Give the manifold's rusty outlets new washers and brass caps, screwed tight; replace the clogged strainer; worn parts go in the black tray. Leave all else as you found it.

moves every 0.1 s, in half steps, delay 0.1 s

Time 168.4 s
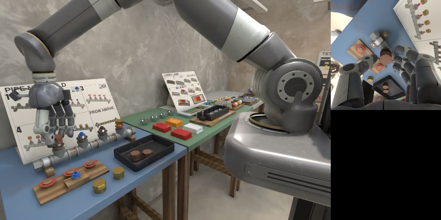C516 R407555384500600500499500600045t500465676i530532678m500533678r470533678e498448374

R500500500500608500500
R500500500500606500500t500503500i500498500m500498500r500497500
R500500500500606500500t500505500i500496500m500495500r500494500
R501500502500606500500t500505500
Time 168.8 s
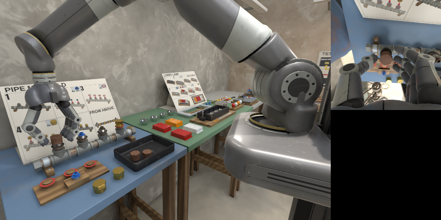C516 R407555384500600500580500561042t500467676i530531678m500531678r470531678e497448367

R500500500502574499500t500505500i500496501m500495500r500494500
R500500500502530499500t500505500i500496501m500495500r500495500
R500500500500506500500t500505500i500496500m500495500
Rt500504499i500498499m500498500r500497499
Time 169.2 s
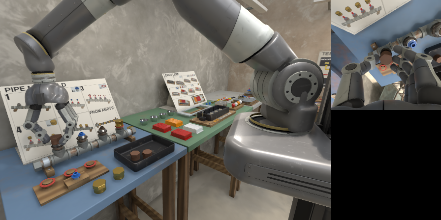C516 R407555384500600500595500530032t500472676i530526678m500527678r470524678e496448364

Rt500514495i500494498m500494498r500493498
Rt500521491i500491496m500490496r500490496
Rt500518493i500493498m500490497r500492497
Ri500495499m500488497r500495499
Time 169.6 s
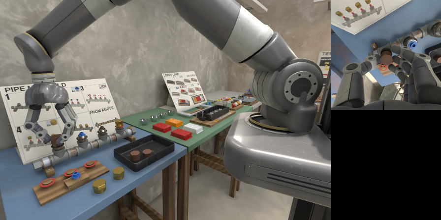C516 R406555384500600500595500531029t500476675i530518675m500527678r470516675e496448364

R505498504t500513495m500488497r500499500
Rt500512496i500500501
Rt500511497i500501501m500490498r500501501
Rt500509498i500502501m500491498r500502501
R504498502500486500500t500510497m500490498
R504500502500444500500t500511497i500501500
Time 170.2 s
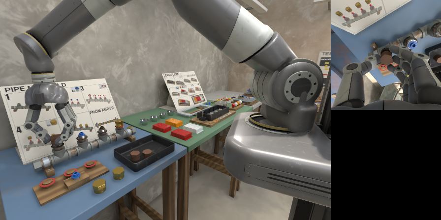C516 R406555384500600500594500534029t500474675i530518676m500527678r470516676e496448364

R504500502500408500500t500513496i500499500m500489498r500499500
R504498502500392500500e507494537
R502500503500390500500
R503500505500392500500m500489497
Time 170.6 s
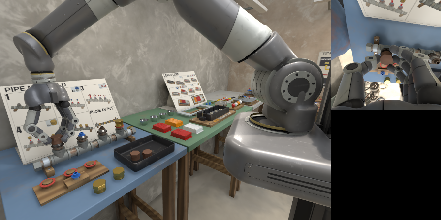C516 R407555384500600500545500589029t500475676i530518676m500527679r470515676e497448371

R503500505500394500500
R501500506500394500500
R501500506498394501500
R500500504498396501500
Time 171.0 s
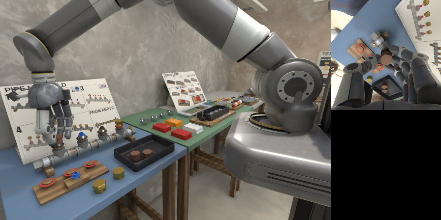C516 R407555384500600500467500594029t500475676i530517676m500527679r470515676e498448376

R500500504500396500500
R498500505500394500500
R498500504500394500500
R498500504500396500500
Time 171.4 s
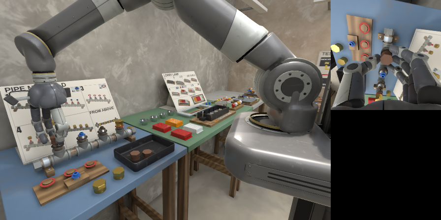C516 R407555384500600500410500543029t500475676i530517676m500527679r470515676e499448382

R498500504500396500500
R497500502500396500500e502512531
R497500502500394500500
R498500501500394500500
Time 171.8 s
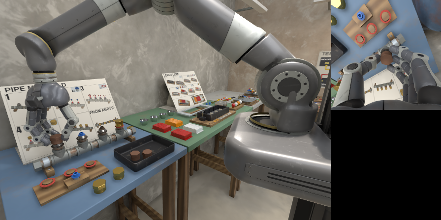C516 R407555384500600500403500476029t500475676i530517676m500527679r470515676e499449386

R497500499500394500500
R497500499500394500500
R497500499500396500500
R499500498502398499500
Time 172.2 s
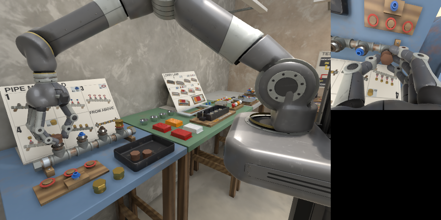C516 R407555385499600500459500409029t500475675i530517676m500527679r470515676e500452392

R499500498502400499500
R501500497500400500500
R501500497500402500500
R501500497502402499500e499518526
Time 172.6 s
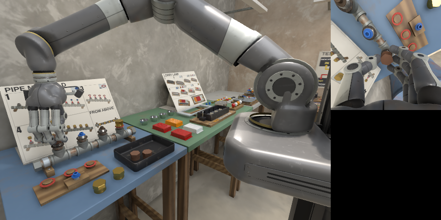C516 R407554385499600500524500403029t500476675i530517676m500527679r470515676e500453395

R502500496502402499500e501532546
R503492498500432500500i500499500m500486496r500499500e503526542
R502480499499472498500
R503472498
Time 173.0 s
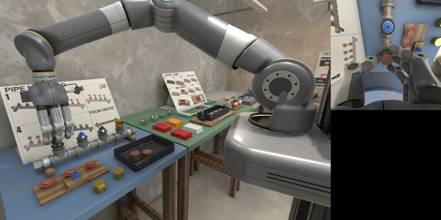C516 R407553384500600500574500433029t500476675i530517676m500528679r470514676e501458403

R501470497500500500500
R501480502
hold
hold
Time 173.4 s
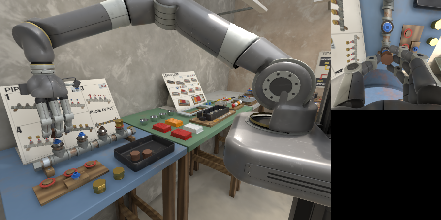C516 R407548384500600500574500433029t500476675i530517676m500528679r470514676e501456402

R513496502500544500500e510468473
R532492507500588500500e526434444
R557488516500602500500e542416432
R578490525500602500500e556418445
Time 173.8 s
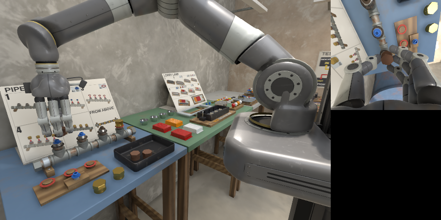C516 R414547386500600500531500405028t500476675i530517676m500528679r470514676e506445392

R597494532500600500500
R610500536500596500500
R615504536500592500500
R616508533499588498500
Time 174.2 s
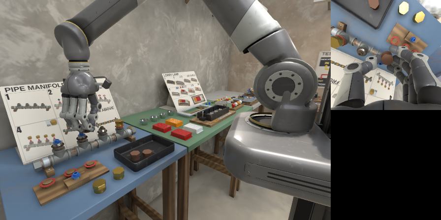C516 R434547392499600500466500406028t500476675i530516676m500528679r470514676e519433388

R613514533499586498500t500511497m500484495r500499500
R611518534499586498500
R611524534499586498500
R610532532499590498500
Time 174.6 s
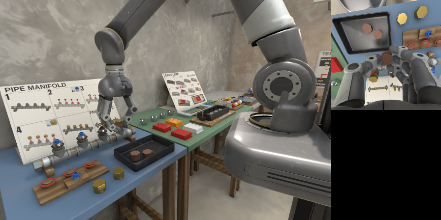C516 R462552400499600500411499454028t500477676i530516676m500528679r470513676e537421381

R602542530499596498500
R589550528499602498500
R565558518499600498500
R541562511499590498500
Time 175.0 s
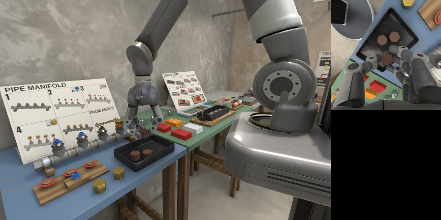C516 R480561406499600500402499519028t500477676i530516676m500528679r470513676e542419379

R519554505501560497500
R507544501502526499500
R502536499
R500532500500500500500t500508497m500487496
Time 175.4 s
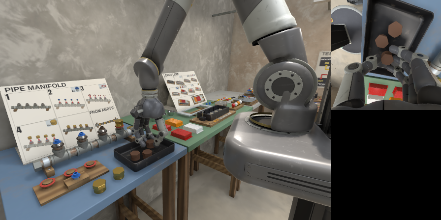C516 R484573407500600500416500554028t500477676i530516676m500528679r470513676e534423382

R498520501t500503499m500495499
R500508500t500499500i500501500m500501500r500501500
Rt500498500i500502500m500502500r500502500
Rt500497500i500504500m500503500r500504500
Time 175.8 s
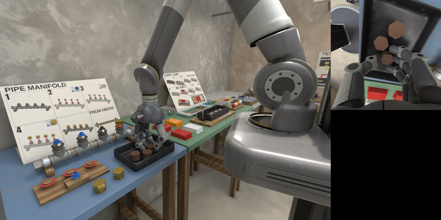C516 R484576407500600500416500554032t500475676i530517676m500530679r470514676e532424383

Rt500496500i500505500m500503500r500505500
Rt500491500i500512501m500507499r500514501
Ri500511501m500503499r500514502
Ri500509501m500499499r500512502
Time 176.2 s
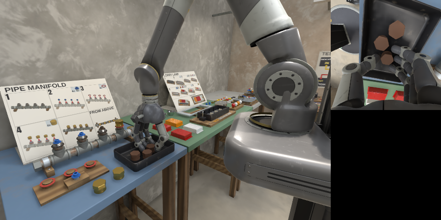C516 R484576407500600500415500553042t500470676i530525677m500534679r470522677e532424383

Ri500505501
Rt500499500
Rr500502500
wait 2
R500480500
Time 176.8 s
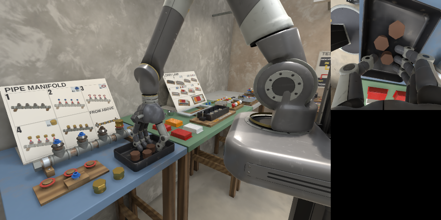C516 R484576407500600500415500553044t500466676i530531678m500533678r470532678e532424383

R500458500
R501446502
R501444502
R498448501
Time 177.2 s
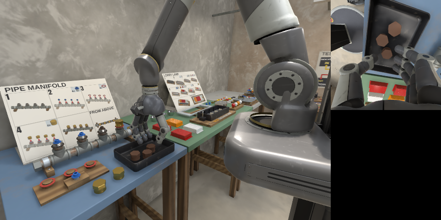C516 R484565407500600500415500553044t500466676i530532678m500533678r470532678e540420379

R499458498
R500478500
R500494500
hold
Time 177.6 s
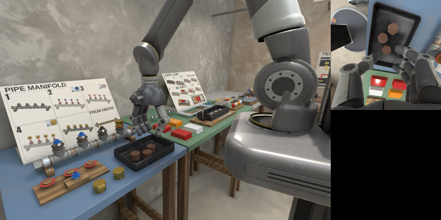C516 R484559407500600500415500553044t500466676i530532678m500533678r470532678e544418376

hold
hold
Ri500501500r500501500
Rt500492503i500513503m500508503r500513503
Rt500473506i500540504m500527505r500538504
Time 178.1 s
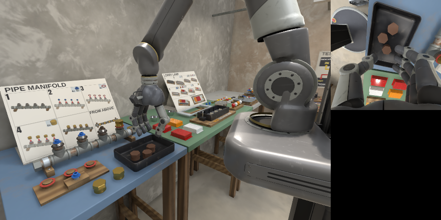C516 R484559407500600500415500553044t500466676i530532678m500533678r470532678e544418376

Rt500454503i500575490m500544503r500574490
Rt500450498i500570483m500544498r500570483
Rt500463495i500553476m500534495r500554476
Rt500480495i500526484r500524486
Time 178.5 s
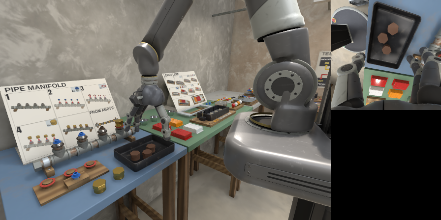C516 R484559407500600500415500553142t500416679i530611667m500582681r470611667e544418376

Rt500490496i500514489r500514489
Rm500503499
R498498501t500501499m500497500
R489484501t500511499m500489499
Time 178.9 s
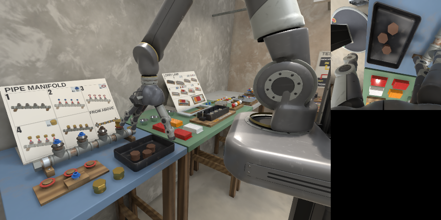C516 R484559407500600500415500553153t500408676i530624657m500590678r470621661e544418376

R477468504
R450460505t500511499m500490499
R423464509t500508500m500489500
R402472514500490500500t500508500m500488500
